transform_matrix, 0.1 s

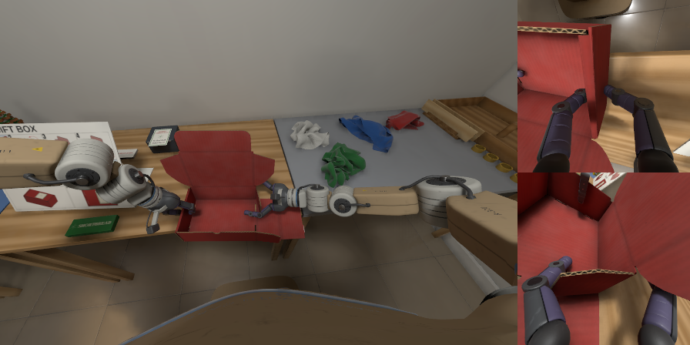R 420 -13 841, 34 88 -32, 86 -16 48, 96, tips 0 -57 145, 0 56 147. L 382 200 842, 16 -24 -96, 5 97 -23, 6, tips 0 7 144, 0 -15 146. Base. Head -7 51. Camera 94 -9 1372, 63 -8 -77, -12 -99 0
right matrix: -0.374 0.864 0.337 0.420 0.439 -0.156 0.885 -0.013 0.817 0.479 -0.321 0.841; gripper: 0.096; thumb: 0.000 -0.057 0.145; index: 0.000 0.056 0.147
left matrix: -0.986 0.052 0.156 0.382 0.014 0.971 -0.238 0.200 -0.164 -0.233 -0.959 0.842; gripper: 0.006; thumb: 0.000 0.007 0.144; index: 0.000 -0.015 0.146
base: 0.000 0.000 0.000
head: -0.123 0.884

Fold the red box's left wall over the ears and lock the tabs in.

right matrix: -0.408 0.864 0.295 0.429 0.441 -0.097 0.892 -0.014 0.799 0.494 -0.342 0.830; gripper: 0.120; thumb: 0.000 -0.081 0.139
left matrix: -0.987 0.052 0.155 0.383 0.013 0.971 -0.239 0.200 -0.163 -0.234 -0.958 0.842; gripper: 0.000; thumb: 0.000 0.005 0.143; index: 0.000 -0.009 0.144
